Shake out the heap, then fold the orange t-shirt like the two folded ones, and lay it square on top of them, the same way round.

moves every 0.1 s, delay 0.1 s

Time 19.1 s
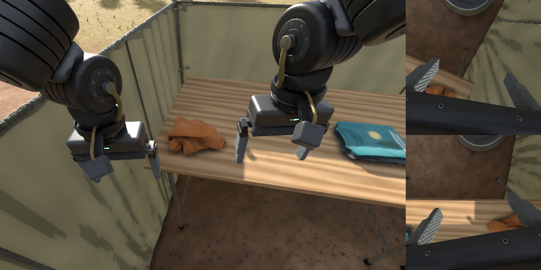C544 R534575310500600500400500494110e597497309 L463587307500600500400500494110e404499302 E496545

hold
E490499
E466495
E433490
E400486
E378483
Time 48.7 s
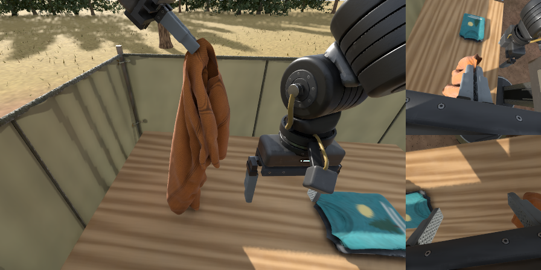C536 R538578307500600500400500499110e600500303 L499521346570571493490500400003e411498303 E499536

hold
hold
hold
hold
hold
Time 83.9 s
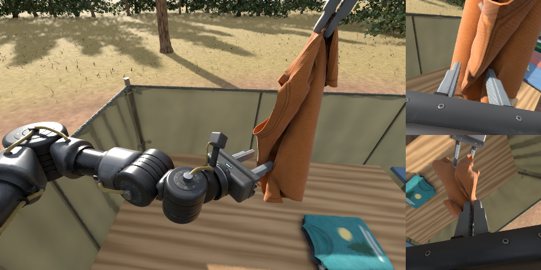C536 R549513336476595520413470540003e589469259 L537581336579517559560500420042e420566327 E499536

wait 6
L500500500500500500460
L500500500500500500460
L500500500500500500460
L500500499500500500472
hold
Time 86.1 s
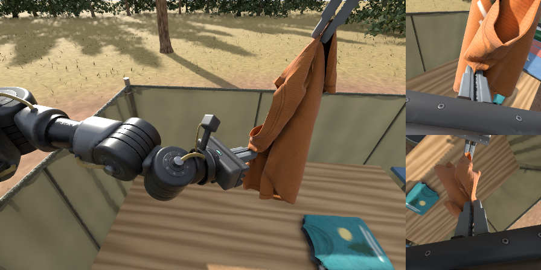C536 R549516337475595519422468554003e594471262 L529574337580530552553506415002e411538323 E499536

R500508501496514504500e513509516 L474479504498506514500
R500509501496514504500e513510515 L475480504498507514500
R499508501496514504500e512510515 L476479503498507514500
R500508501496514504500 L476479503498507513500
R500508501495514504500 L476478503498507513500e486472479
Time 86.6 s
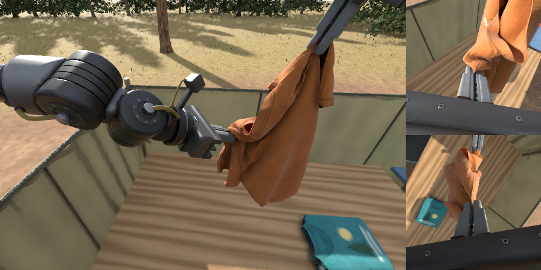C536 R549520337473594519439468572003e599475268 L518565339576549543541515410002e403522315 E499536

R500508501495514504500 L476479503498507513500e489473480
R500509500496514504500 L475479504498507514500
R500508500496514504500 L475480504498507514500
R500509501496514504500 L476480503498507513500
R500508502496514504500 L476480503498507513500
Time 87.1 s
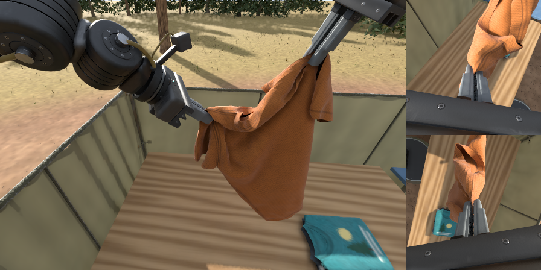C536 R549526338471594519465471589003e606480273 L503553342566569531524520405002e397507303 E499536

R500508501496514504500 L475480504498507514500
R500508501496514504500 L475479504498507514500
R500508500496514504500 L476480504498506514500
R500508501496514504500 L476480503498506514500
R500509500496514504500 L476480503498507514500
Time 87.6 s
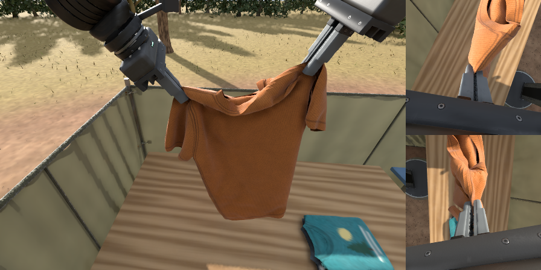C536 R549529339469593520488476596003e609483276 L492543343553582522509520402002e400498297 E499536

R501508501496514504500 L476480504498507513500
R500507500496511503500 L481484503499505511500
R500505501497509502500 L485488503499504509500
L491493502
hold
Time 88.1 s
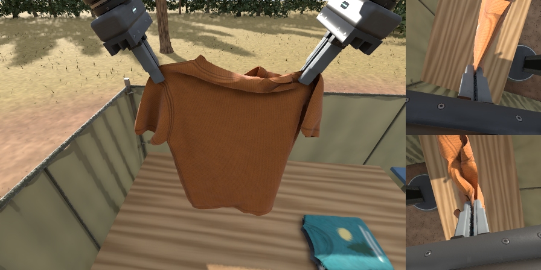C536 R548534339468593520512483598003e612487279 L480534345536592514494517402002e411486290 E499536

R499500500500500500500
hold
hold
hold
R501500499
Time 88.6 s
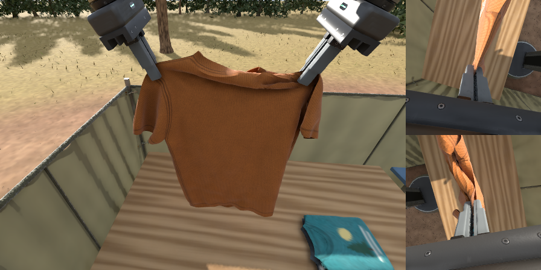C536 R548534339468592520512483598003e613487279 L480534345535592514494517402002e412485290 E499536

hold
hold
hold
hold
hold
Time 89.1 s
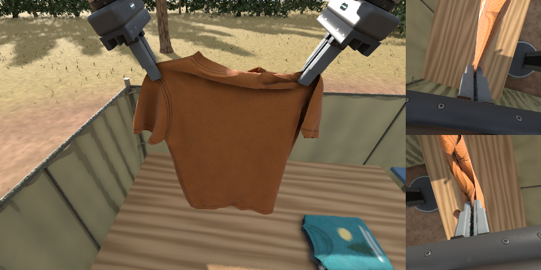C536 R548534339468592520512483598003e613487279 L480534345535592514494517402002e412485290 E499536

hold
hold
hold
hold
hold
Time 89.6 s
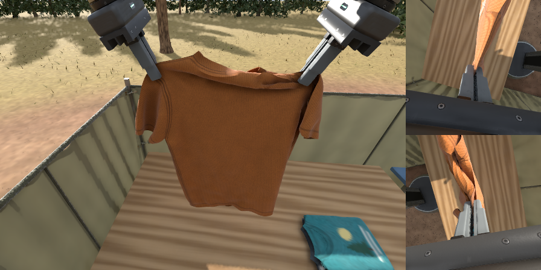C536 R548534339468592520512483598003e613487279 L480534345535592514494517402002e411485290 E499536

hold
hold
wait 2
R502495500 L497495500
R505488500 L495489501
R506477504 L495478504
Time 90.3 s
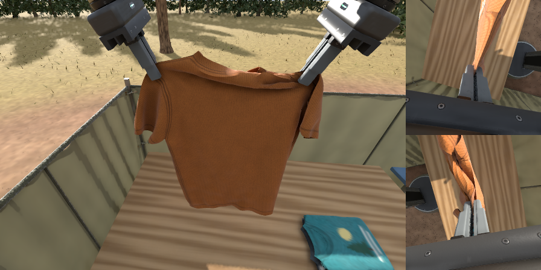C536 R549532339468593520512483598003e612486278 L479532345536592514494517402002e412484288 E499536

R505468510 L497469510
R503463523e457475493 L501462523500500501500
R502461535e438474499 L505461536
R502463538 L507463538e574499503
R501478525 L505477525e541503503
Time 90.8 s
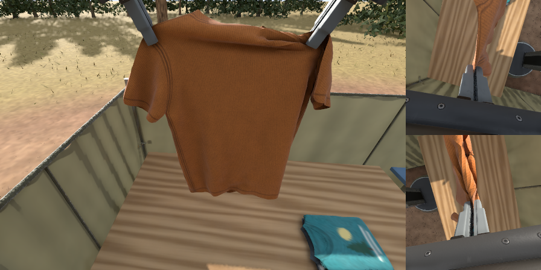C536 R551515350467592520512483598003e588475278 L480515357536593513494516402002e441479287 E499536

R499497507 L500497506
R498522485 L496522486500500499500
R498539470500501500500 L495539470
R500546464 L495547464e421511503
R501549465 L495548465
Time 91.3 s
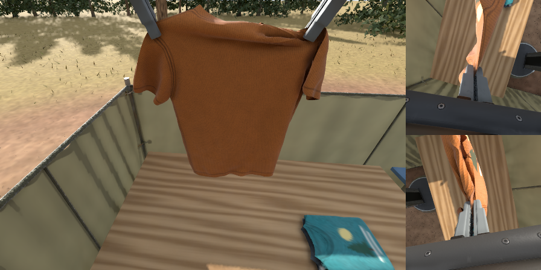C536 R550522347468593520512483598003e604482278 L479522353535592514494517402002e422481288 E499536

R500551467 L494550467
R499543472 L494543473500500500500
R499524483 L496524484e477515507
R500499499 L500499499e501500501
R500471520e476482499 L505472519e530480490
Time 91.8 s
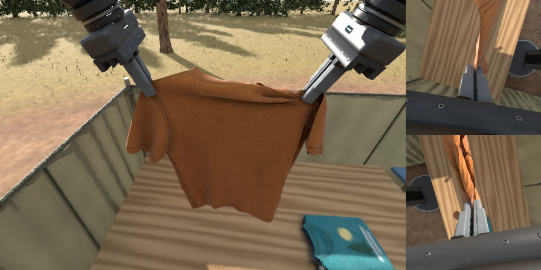C536 R550541334468592520513483598003e619491278 L477541341535592515494518402002e404489290 E499536

R500452535e455470498 L508453535499500500500e555470485
R500445541e438465498 L508445541e571473487
R500446542e425469503 L508445542e576484493
R499458531 L506458530e557494498
R498479514 L501480514
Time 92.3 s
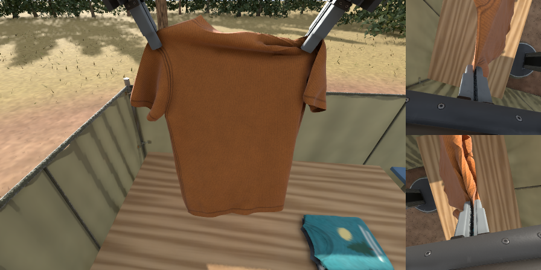C536 R550519350467592519513484598003e594478278 L481519357536593513494516401002e431478285 E499536

R499511492 L497511493
R500539471 L495539472e446504501
R502554457 L494555457e424518511
R503558454 L492559453e423533519
R501553460e553535502 L490552461e440533516
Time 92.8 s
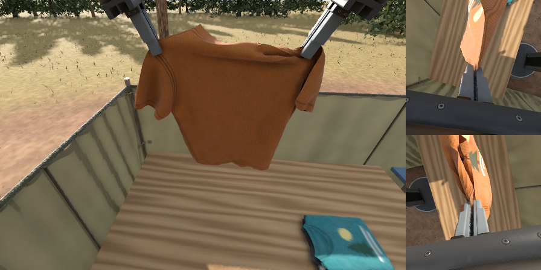C536 R550530342468592520513483598003e612486277 L479530348535592515494518402002e411485289 E499536

R499532477e530523505 L492530479
R500505498e505505503 L498504498
R501474520e477483500 L505475520e530479488
R501453536e453468497 L509454536e557465480
R501444542e436463498 L510443543e573468482
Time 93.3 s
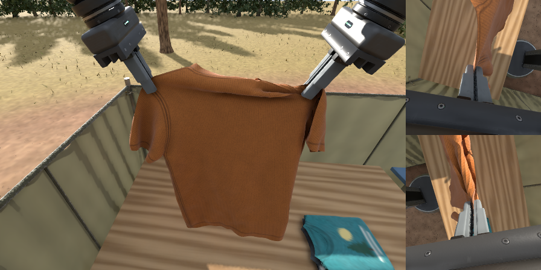C536 R550536337468592520513483598003e616489278 L478537344536592513494516402002e408486289 E499536

R500454536 L507452536e563483491
R499474520501500499500 L502473520
R498505499 L497504499
R499535474 L494536475e452511506
R502554457 L492554458e428524513
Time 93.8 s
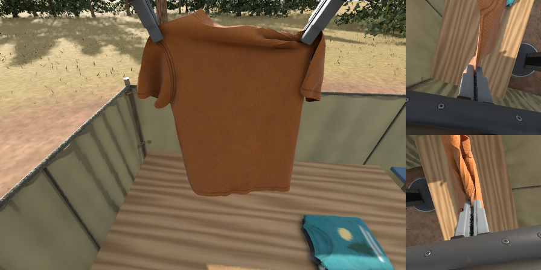C536 R550522349468593520512483598003e602481277 L480522355535592514494517402002e423479284 E499536

R503551458 L492550458e436528514
R502529476 L495527476e467517508
R500507494 L498505495
R500490506 L500489508
R500484509 L502484510
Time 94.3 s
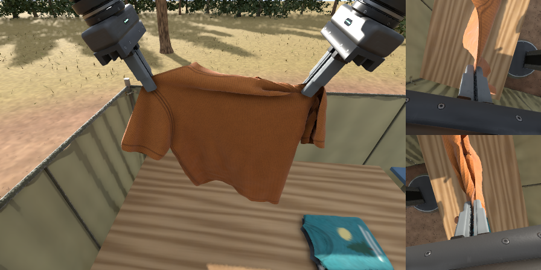C536 R550538337468592521512482598003e617488277 L477538343536592514494517402002e406487289 E499536

R501488505 L502488505
hold
hold
hold
hold
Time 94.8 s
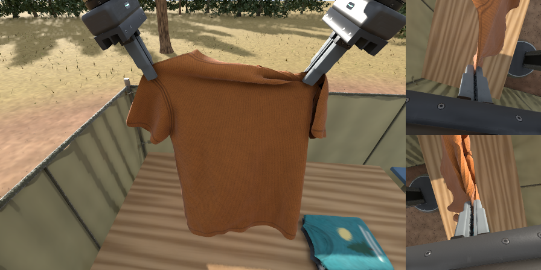C536 R550533339468592520512483598003e613486276 L478533345535592514494517402002e410485288 E499536

hold
hold
hold
hold
hold
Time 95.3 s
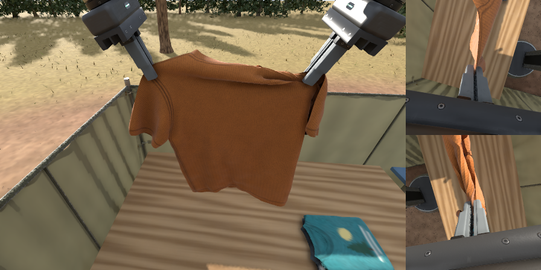C536 R550534339468592520512483598003e613486276 L478533345535592514494517402002e410485288 E499536

hold
hold
hold
hold
hold
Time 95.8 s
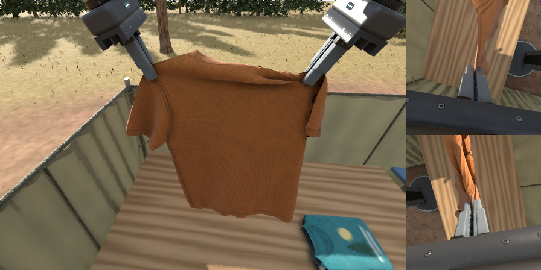C536 R550534339468592520512483598003e613486276 L478534345535592514494517402002e410485288 E499536

hold
hold
hold
hold
hold
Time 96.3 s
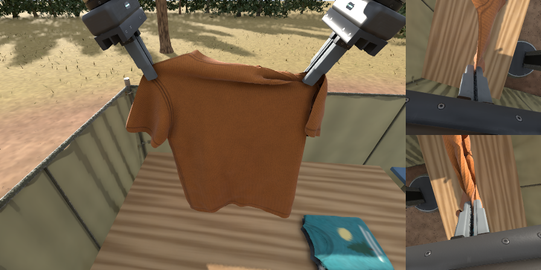C536 R550534339468592520512483598003e613486276 L478534345535592514494517402002e410485288 E499536

hold
hold
hold
hold
hold
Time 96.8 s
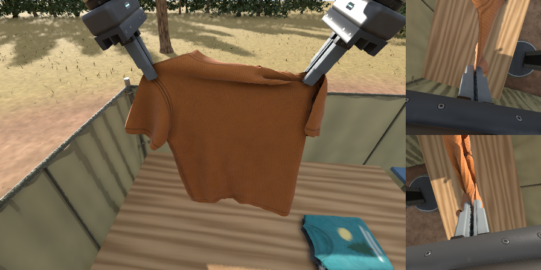C536 R550534339468592520512483598003e613486276 L478534345535592514494517402002e410485288 E499536

hold
hold
hold
hold
hold
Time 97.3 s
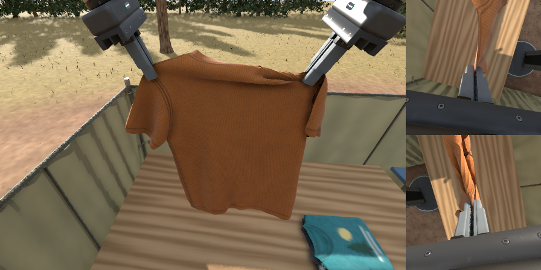C536 R550534339468592520512483598003e613486276 L478534345535592514494517402002e410485288 E499536

hold
hold
hold
hold
hold
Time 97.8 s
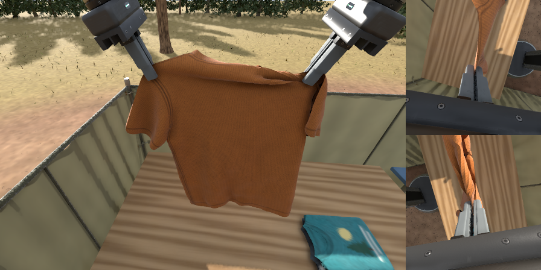C536 R550534339468592520512483598003e613486276 L478534345535592514494517402002e410485288 E499536

hold
hold
hold
hold
hold
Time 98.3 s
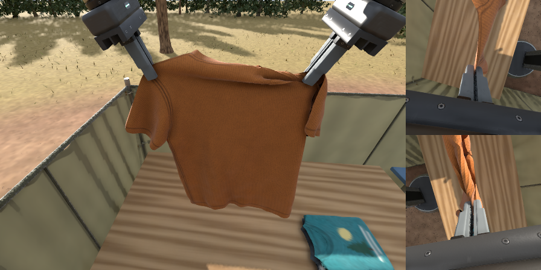C536 R550534339468592520512483598003e613486276 L478534345535592514494517402002e410485288 E499536

hold
hold
hold
hold
hold
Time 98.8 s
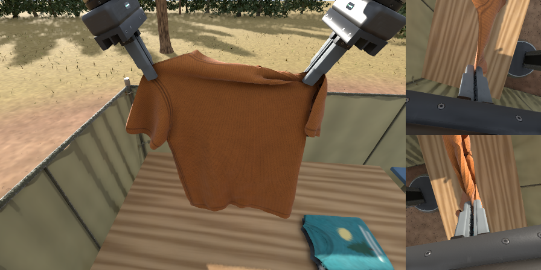C536 R550534339468592520512483598003e613486276 L478534345535592514494517402002e410485288 E499536

hold
hold
hold
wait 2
B495500498
B482500491
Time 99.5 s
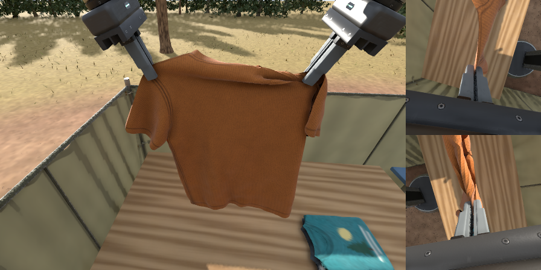C536 R550534339468592520512483598003e613486276 L478534345535592514494517402002e410485288 E499536

B466501482
B454501473
B449501471
L502496491 B452501473
B462501478
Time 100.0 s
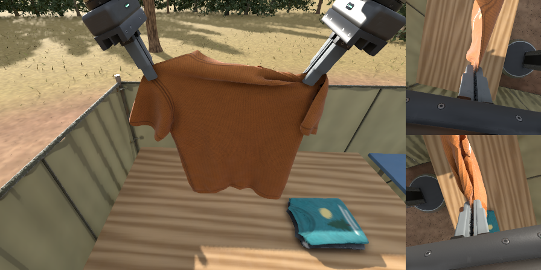C536 R550533339468592520512483598003e614486274 L478533345535592514494517402002e411485287 E499536

B477501488
hold
hold
L498502506
hold
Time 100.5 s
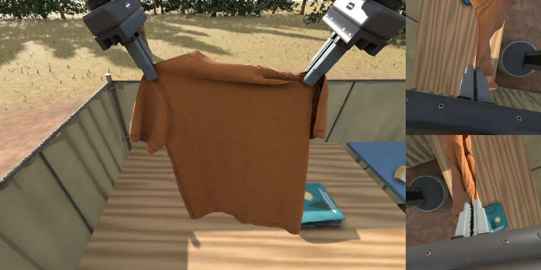C536 R550534339468592520512483598003e614486276 L478534345535592514494517402002e411485288 E499536

hold
hold
hold
hold
hold
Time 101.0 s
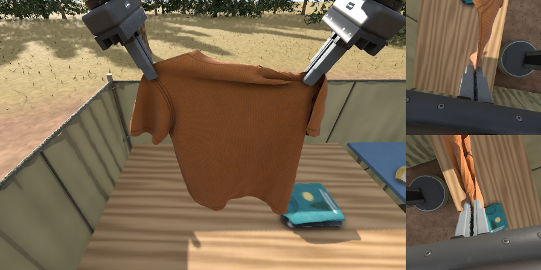C536 R550533339468592521512483598003e613486277 L478533345535592514494517402002e410485289 E499536

hold
hold
hold
R500502499 L500502499
R500508501e500508500 L500508501e500508500
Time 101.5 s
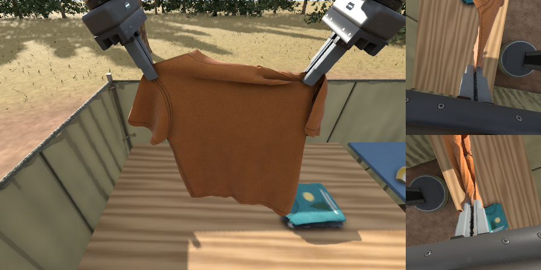C536 R550533339468592520512483598003e613486277 L478533345535592514494517402002e410485288 E499536

R500516501e500516499 L499516501e500516499
R500522501e500522499 L499522501e500522500
R500526500e502524501 L500526500e498524502
R500525499e502524502 L500526499e497523502
R500523499e502522500 L500523499e498522501
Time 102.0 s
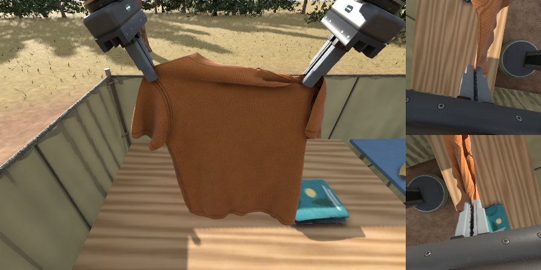C536 R550535339468592520512483598003e614488277 L478535345535593514494517402002e410487289 E499536

R501521500e501521499 L499521500e500521500
R501520500e500521499 L499520500e500521499
R500520499e499521499 L500520499e500521499
R500521499e500521499 L500521499e500521500
R500520499e499521499 L500520500e501521500
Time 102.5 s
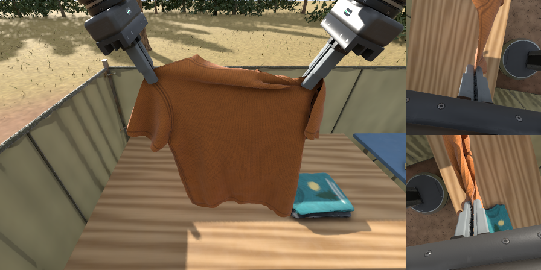C536 R550535339468592520512483598003e614488277 L478535345535592514494517402002e410487289 E499536

R500520500e500521500 L499521500e500521500
R500520500e500521500 L499520500e500521499
R500518500e499519499 L499518500e501519498
R500512500e497515497 L500512500e504516497
hold
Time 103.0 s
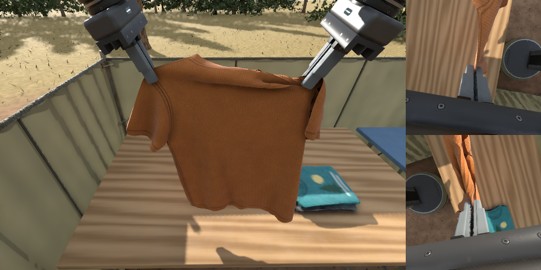C536 R550535339468592520512483598003e614487277 L478535345535592514494517402002e410485288 E499536

L500500499
hold
hold
hold
hold
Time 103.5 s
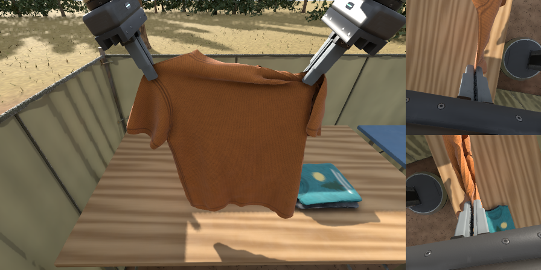C536 R550533339468592520512483598003e613486276 L478534345535592514494517402002e411485288 E499536

hold
R501500499
hold
hold
hold
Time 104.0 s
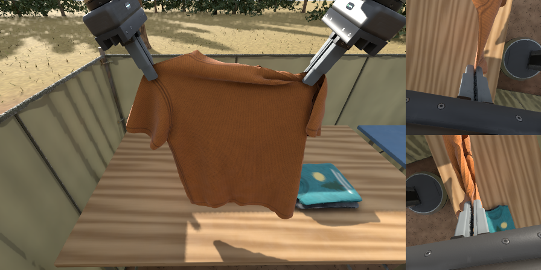C536 R550534339468592520512483598003e613486276 L478534345535592514494517402002e411485288 E499536

hold
hold
hold
hold
hold
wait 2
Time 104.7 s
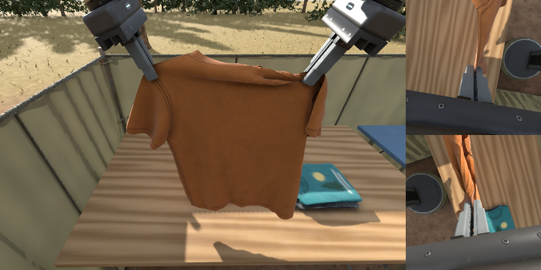C536 R550534339468592520512483598003e613486276 L478534345535592514494517402002e411485288 E499536

hold
hold
hold
R498501494499500499500 L497500493499500501500
R496502488498499499500 L495499486498500501500
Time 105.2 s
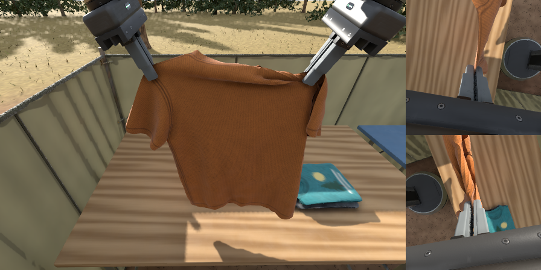C536 R550534339468592520512483598003e613486276 L478534345535592514494517402002e411485288 E499536

R493502482497498498500 L492499478497499502500
R491503477496498498500 L490499473496499502500
R490503475495498498500 L490499471496499503500
R491504475495498498500 L490499471495499503500
R491504476495497497500 L490499472495499503500
